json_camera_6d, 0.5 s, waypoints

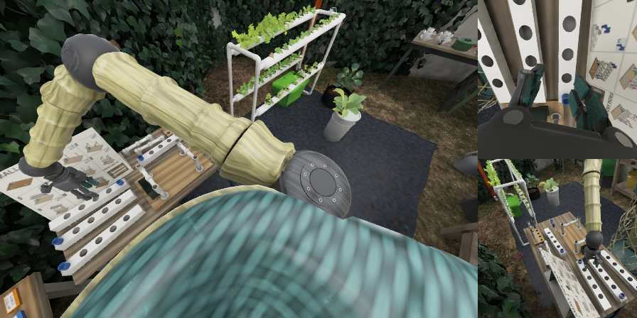R -695 147 747, 0 55 83, -43 -75 50, 56. Base. Camera 853, 0 -55 -83
{"arm": {"position": [-0.695, 0.147, 0.747], "rotation": [-0.904, 0.359, -0.233, -0.428, -0.752, 0.502], "gripper": 0.056}, "base": [0.000, 0.000, 0.000]}

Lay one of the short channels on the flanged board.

{"arm": {"position": [-0.756, 0.179, 0.755], "rotation": [-0.750, 0.550, -0.368, -0.662, -0.627, 0.411], "gripper": 0.056}, "base": [0.000, 0.000, -0.001]}
